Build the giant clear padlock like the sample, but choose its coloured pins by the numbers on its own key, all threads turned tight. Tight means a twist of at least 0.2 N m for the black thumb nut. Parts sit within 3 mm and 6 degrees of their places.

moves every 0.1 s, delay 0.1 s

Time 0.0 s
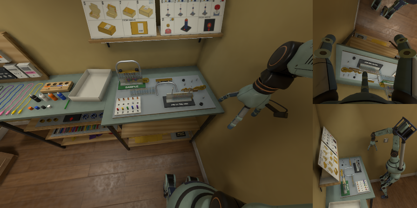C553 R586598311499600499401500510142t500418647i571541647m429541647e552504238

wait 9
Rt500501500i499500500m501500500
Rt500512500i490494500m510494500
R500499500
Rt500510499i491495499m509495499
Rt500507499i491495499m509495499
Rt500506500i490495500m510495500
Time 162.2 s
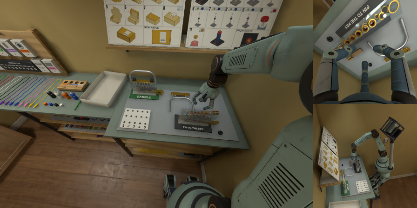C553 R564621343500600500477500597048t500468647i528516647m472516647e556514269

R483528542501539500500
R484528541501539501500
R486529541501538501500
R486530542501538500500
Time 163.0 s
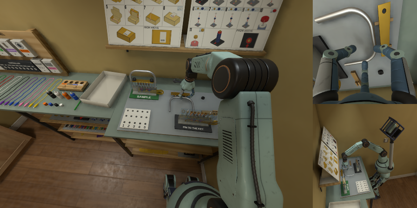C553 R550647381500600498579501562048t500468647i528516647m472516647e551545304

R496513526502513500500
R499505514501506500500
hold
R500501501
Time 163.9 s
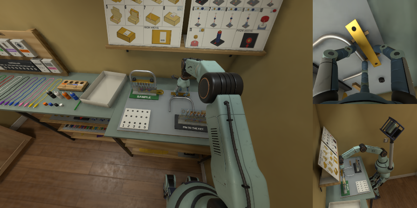C553 R548653393500600499591500542048t500468647i528516647m472516647e550560312

R501510500500501500500t500506500i495497500m504498500
R501511500
R501510500t500506500i495497500m504497500
R500506500t500506500i495497500m504497500
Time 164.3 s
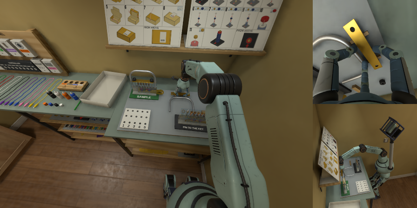C553 R548656393500600499591500541041t500472647i525514647m475515647e550561313

Rt500506500i499500499m504497500
Rt500500499m504498500
Rt500499499i499499499m505498500
Rm505498500
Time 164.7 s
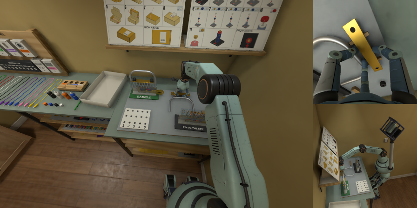C553 R548658393500600499591500541036t500475647i525515647m478512647e550562313

Ri499499500m506498500
Rm506497499
Rm507497499
Rt500501500i496498499m504499498
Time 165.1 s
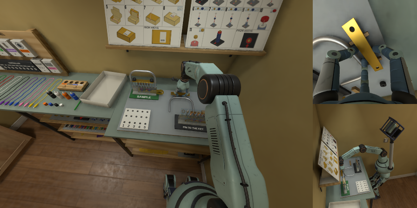C553 R548658394500600499591500541035t500474646i526514647m481510648e550562313

Rt500505498i491496497m508497496
Rt500509497i486493495m512494494
Rt500509497i485492494m514494493
hold
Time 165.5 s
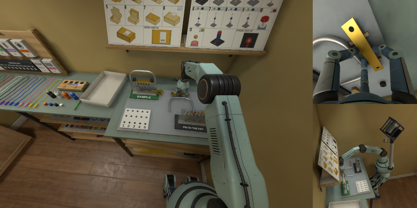C553 R548658393500600499591500541030t500477646i525514647m484507646e550562313

R500499500
R500494497
R500488492m510499496
R501481482m510500496
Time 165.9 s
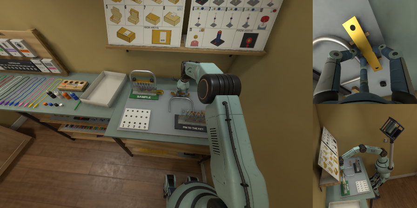C553 R548657393500600499591500541026t500480645i526514647m486503644e550561313

R502475470m510501496
R504468459501501501500
R505465453
R506463449500501500500
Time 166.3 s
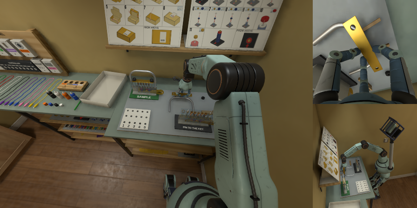C553 R549647381500600500591500540026t500480645i526514647m486503644e551544303

R507464448
R508465448499501500500m510502497
R508466448499501500500
R509468448499501500500
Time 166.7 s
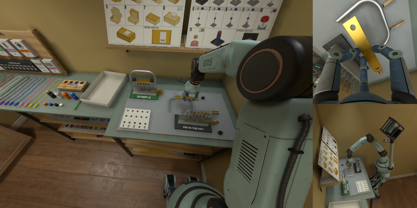C553 R552631358500600501592500539026t500480645i526514647m486503644e553523283

R510469447499501500500m511502496
R511473447
R511478450
R509488461i484492494
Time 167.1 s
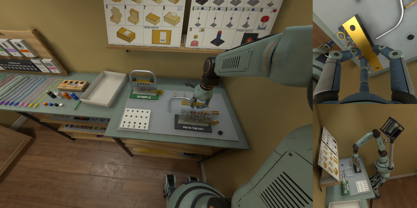C553 R557617332500600502593500538026t500481645i526514647m486504645e553508255

R507498473
R504506486
R502510494t500503498
R500507498
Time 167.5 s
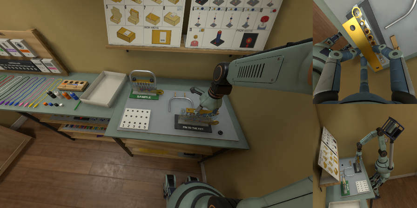C553 R559617322500600501592500538026t500481645i526514647m486504645e553507249

R500502500m511502496
R500500500
hold
Rt500503499
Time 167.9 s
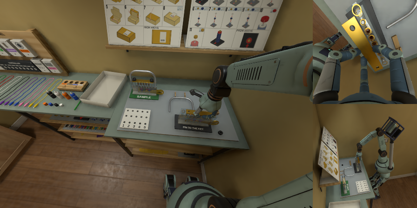C553 R559619322500600501593500538026t500481644i526514647m486505645e553507250

Ri484493493
hold
hold
R501500506t500502499
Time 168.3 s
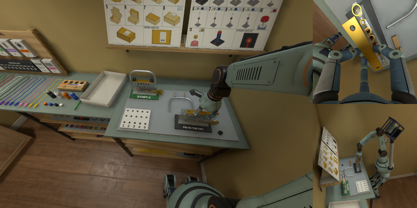C553 R559619322500600501593500538026t500481644i526514647m486505645e553507250

R503500511500499499500
R504501513
R503501512501499499500i483492493
R502501507501499499500
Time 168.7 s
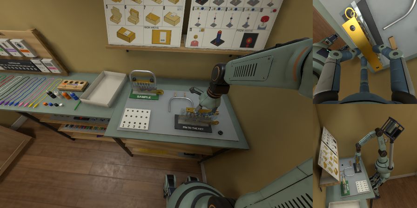C553 R561620326501600501592499539026t500481644i526514647m486505645e554508254

R500499502m511502496
hold
hold
hold
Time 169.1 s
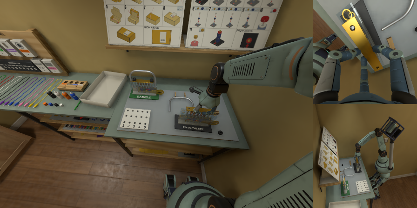C553 R561619327501600501592498540026t500481644i526514647m486505645e554508254

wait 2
R500500500
R500502500500499501500m511503496
R500503500t501502500
R500504500
R500504499
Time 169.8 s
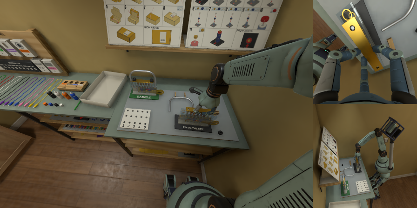C553 R561621327500600501591499540026t500481645i526514647m486505645e554508255

R500505499
R500505500t501502499
R500505500t501502499
R500504500t501502499m510503497
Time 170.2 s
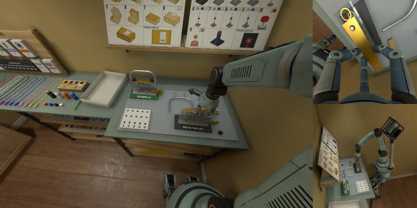C553 R561623327500600501591499540026t500481645i526514647m486505645e554509256

Ri483493493
Rt501501499
Rt501501499
Rt501501499
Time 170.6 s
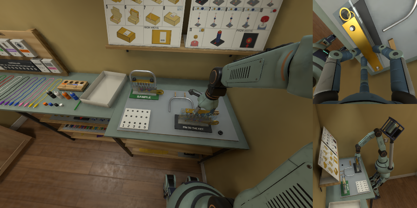C553 R561624327500600501591499540027t500480645i526514647m486505645e554509257

Rt501502499
Rt501502500
Rt501501500
Rt501501500
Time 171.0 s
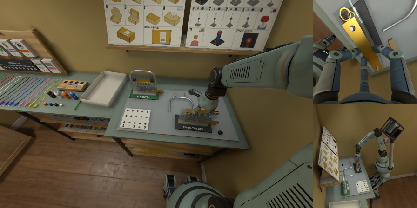C553 R561624327500600501591499540027t500480645i526514647m486505645e554509257

R500500500i489495496m506500498
Rt500500499i498499500m501500500
Rt500498500i502501500m499501500
Rt500496500i503502500m497503500
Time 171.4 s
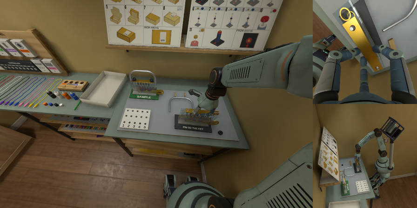C553 R561624327500600501591499540028t500480645i526515647m485504646e554509257

Rt500491500i506504499m490508500
Rt500491501m487510501
Rt500493501i501501500
Rt500496501i497499500m494505501
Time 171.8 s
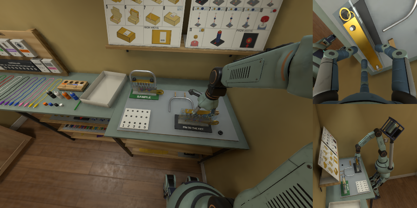C553 R561624327500600501591499540046t500471645i532518647m475513646e554509257

R500497500t500503501i491495500m503500500
R500489500t500503501i495497500
R502483498t500504500i495497500m504498500
R508483494i497498499m502499499
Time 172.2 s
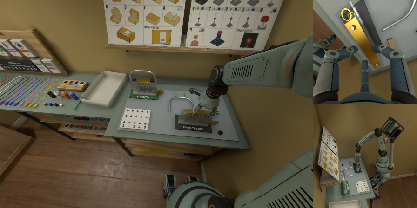C553 R561621327500600501591499540041t500472647i526515647m476514646e554508255

R517486488500498500500t500505498i493496497m506496498
R530493479499495500500t500501500i498499500m501499500
R542500473499488500500t500504499i495497499m505497499
R549510471499476499500t500498501i502501501m497502501
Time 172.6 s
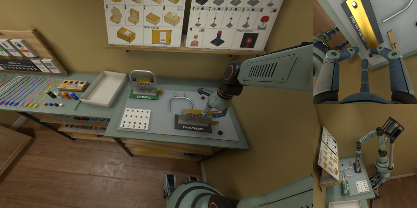C553 R571616320500600501589500546033t500475646i521512646m479512645e554506249

R549519473499466499500i502501501
R547528479499461499500i503502501m497502501
R542536486499459498500
R534543494499460498500
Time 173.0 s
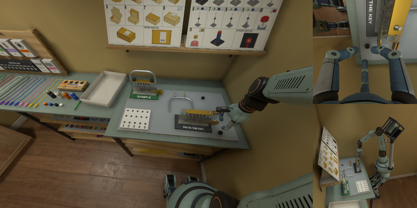C553 R591625310499600501555500583036t500473646i522513646m477513646e558507250

R525548501499462499500
R516550508500467499500
R508545511500475499500
R503534508500485499500
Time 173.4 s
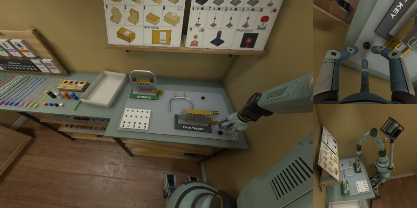C553 R601646311499600500506500600037t500473646i523513646m477513646e568514264

R500521504500493499500
R499510501
hold
hold
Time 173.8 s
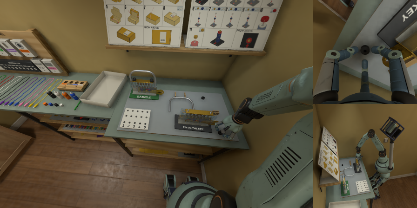C553 R601653312500600500495500600037t500473646i523513646m477513646e573519272

hold
hold
R500505500
R500510500t500505500i496498500m504497500
R500511501t500510500m508495500
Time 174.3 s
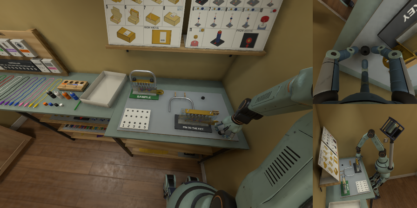C553 R601656312500600500496500600035t500474646i522513646m478513646e574520274

R500510501t500505500i496498500m504498500
R500506500t500505500i496498500m504498500
Ri496498500m503499500
Rt500501500i498499500m501500500
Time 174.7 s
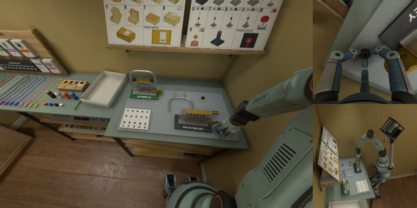C553 R601658312500600500496500600024t500481647i518511647m483510647e575521276

Rt500505497i493495496m507496496
Rt500511494i485491491m515491491
Rt500516492i480488488m519488488
R500499500i482489490
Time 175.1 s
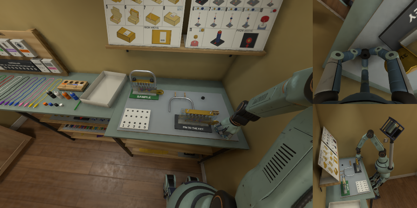C553 R601658312500600500496500600021t500482646i516510646m485509645e575521276

R500491500500497500500t500515493m517489490
R499481500500491500500
R497470500500477500500
R495462499500464500500
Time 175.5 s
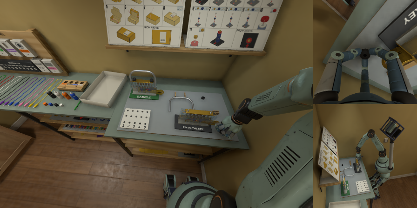C553 R600650312500600500478500598020t500482646i516510645m485509645e571517270

R493461500500457500500
R491463501499454500500
R489466502499452499500
R488469503500452500500
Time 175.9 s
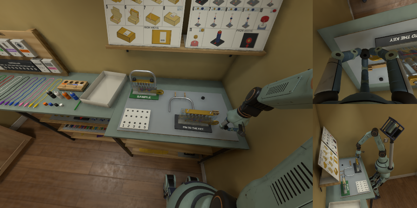C553 R597636313500600500427500569020t500482646i516510645m485509645e566512262

R486471505500451500500
R484473507499452500500
R482475510499451500500
R479477513500451500500
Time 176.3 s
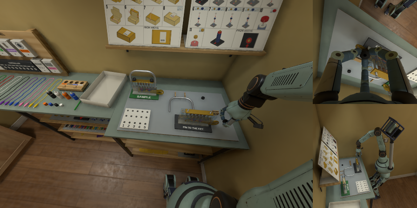C553 R591623315500600500400500501020t500482646i516510645m485509645e560508254

R475481516500452500500
R473485518500454500500
R473491520500459500500
R475498520500467500500
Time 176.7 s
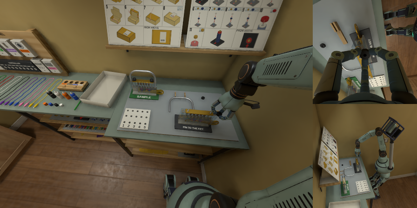C553 R579615324500600500428501430020t500482646i516510645m485509645e556507252

R481503515500479500500
R490506508500490501500
R497504504500496501500
hold
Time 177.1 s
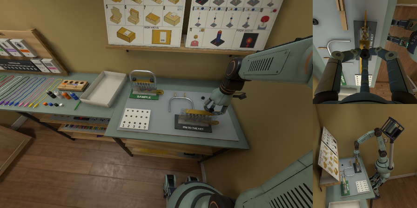C553 R573617328500600500445500417020t500482646i516510645m485509645e556508255

R500500500t500515492i484488490m516489490
hold
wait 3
R501501500
R503502500
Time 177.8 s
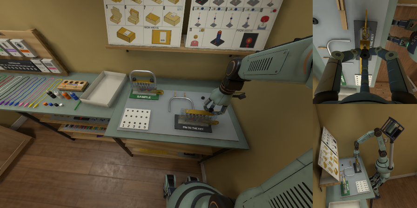C553 R573617328500600500445500417020t500482646i516509645m485509645e556509256

R505502500
R506502500
R505503500
R503504500
